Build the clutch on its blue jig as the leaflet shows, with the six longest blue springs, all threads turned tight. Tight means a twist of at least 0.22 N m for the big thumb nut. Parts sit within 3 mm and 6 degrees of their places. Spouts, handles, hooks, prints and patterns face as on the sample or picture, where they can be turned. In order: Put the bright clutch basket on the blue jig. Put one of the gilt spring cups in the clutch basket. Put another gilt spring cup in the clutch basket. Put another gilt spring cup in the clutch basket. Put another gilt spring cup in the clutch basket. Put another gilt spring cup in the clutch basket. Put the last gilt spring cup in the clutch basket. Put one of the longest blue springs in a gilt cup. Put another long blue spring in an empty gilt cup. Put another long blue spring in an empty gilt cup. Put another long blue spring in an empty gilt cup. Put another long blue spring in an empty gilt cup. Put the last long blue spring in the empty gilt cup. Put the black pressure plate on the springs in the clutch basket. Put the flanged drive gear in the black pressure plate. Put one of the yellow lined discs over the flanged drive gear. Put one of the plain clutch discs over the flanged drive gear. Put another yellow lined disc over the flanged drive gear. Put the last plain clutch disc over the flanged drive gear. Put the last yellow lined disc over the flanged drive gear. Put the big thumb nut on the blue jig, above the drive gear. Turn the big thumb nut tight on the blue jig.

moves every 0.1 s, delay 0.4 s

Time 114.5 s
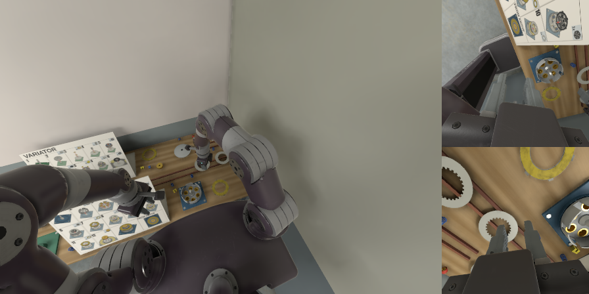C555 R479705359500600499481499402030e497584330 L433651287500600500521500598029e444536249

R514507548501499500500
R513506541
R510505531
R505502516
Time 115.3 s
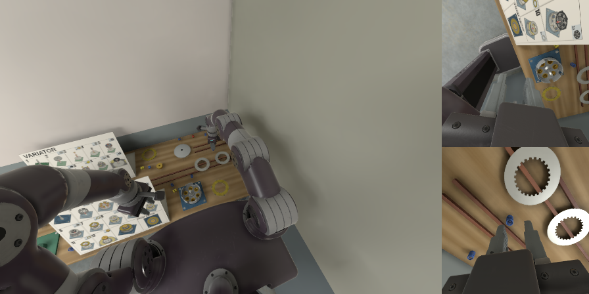C555 R490711396500600499482499402030e508607346 L433651286500600500521500598029e444536249

hold
R500500499
hold
hold
R498510503
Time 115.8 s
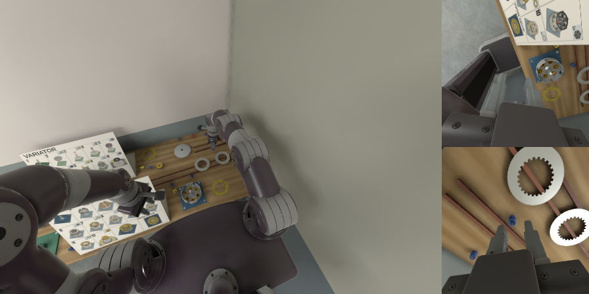C555 R491711397500600500482500402030e509608347 L433651287500600500521500598029e444536249

R497520506
R498521504
R500517502501500501500
R500513500
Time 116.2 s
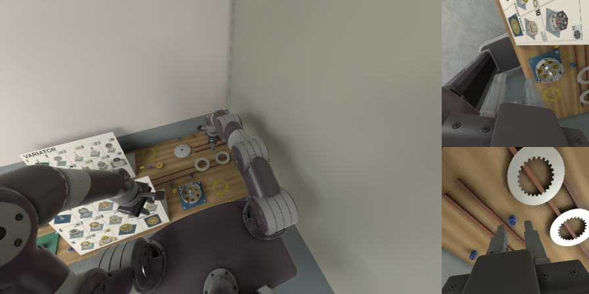C555 R490711397500600500482500402030e508611347 L433651287500600500521500598029e444536249

R500510500
R500505499
hold
hold
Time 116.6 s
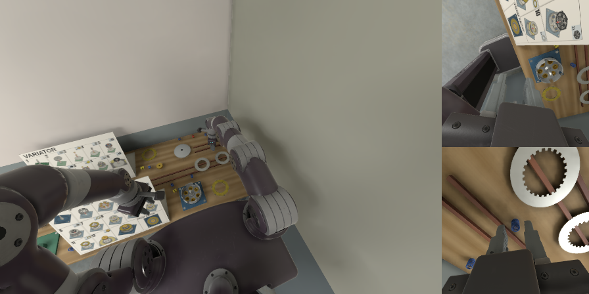C555 R490720399500600500482500402030e509619347 L433651286500600500521500598029e444536249

R501499499500500500477
hold
hold
R500499499
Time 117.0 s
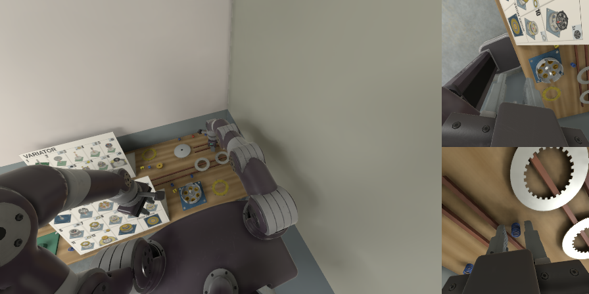C555 R490723399500600500482500402030e509622347 L433651286500600500521500598029e444536249

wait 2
R500490499
R501481498
R503472495500497500500
R507467490500494500500
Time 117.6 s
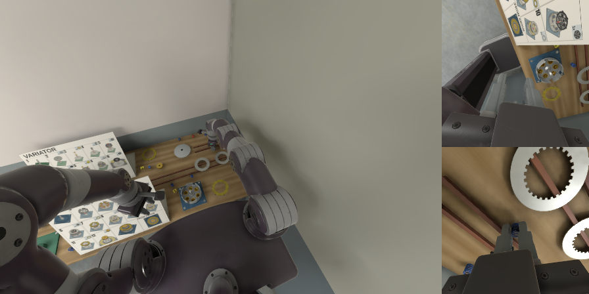C555 R490723399500600500482500402014e509622347 L433651286500600500521500598029e444536249

R514463481499492499500
R520463472499490499500
R524466466499490499500
R527469464499490500500
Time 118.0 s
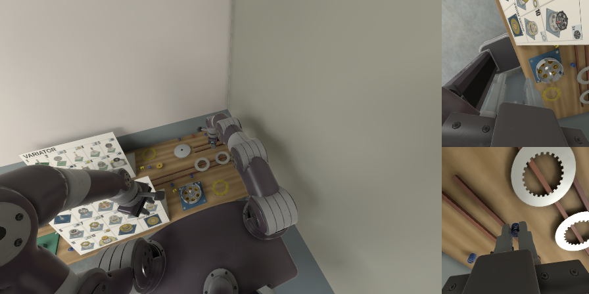C555 R490714398499600501485501401014e509613347 L433651286500600500521500598029e444536249

R528472463499489500500
R528474462499489499500
R528475462499490499500
R528474462499489499500
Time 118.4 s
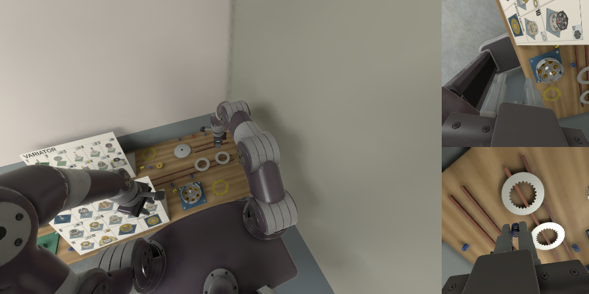C555 R499699386500600501500501400014e512590343 L433651286500600500521500598029e444536249

R528474462499489499500
R527475462499490499500
R524478466499491499500
R520482473498492500500
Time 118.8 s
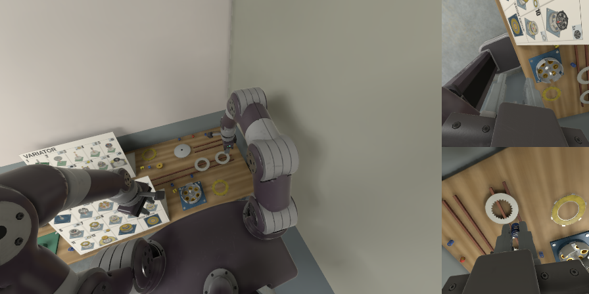C555 R511687370499600502516502401014e519572334 L433651287500600500521500598029e444536249

R511489485
R504496495
R500500500500500499500
R500500500
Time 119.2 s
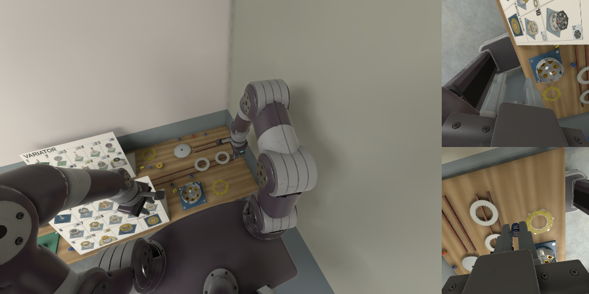C555 R521677356500600501531501405014e526558323 L433651287500600500521500598029e444536250

hold
hold
hold
B500501500
